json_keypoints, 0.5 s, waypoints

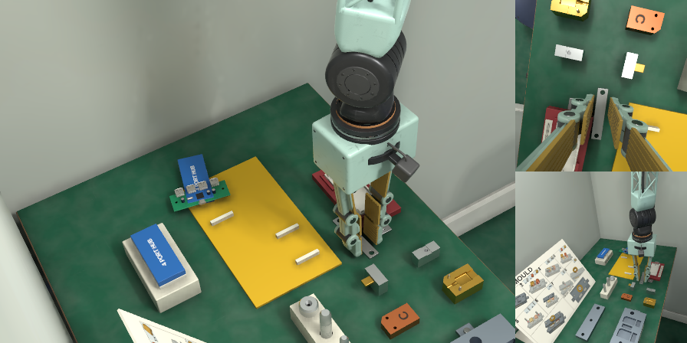R 394 -424 30, 0 0 -100, 100 7 0, 27. Camera 836 198 996, -28 -62 -73, -87 49 -8
{"arm": {"points": [394.5, -423.7, 149.7, 371.1, -425.5, 29.7, 417.7, -422.3, 29.6]}}

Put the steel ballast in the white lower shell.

{"arm": {"points": [394.4, -423.3, 144.4, 371.1, -425.2, 24.4, 417.6, -421.9, 24.4]}}
